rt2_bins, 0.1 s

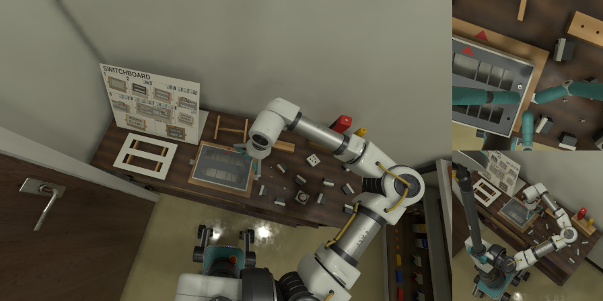R 527 -86 92, 1 0 -100, -34 -94 0, 22, tips 0 -17 168, 15 9 168, -15 8 167. Base. Camera 273 0 861, 36 4 -93, 9 -100 0

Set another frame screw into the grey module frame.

0 124 119 123 128 128 93 224 128 128 128 128 128 128 128 128 128 128 128 128
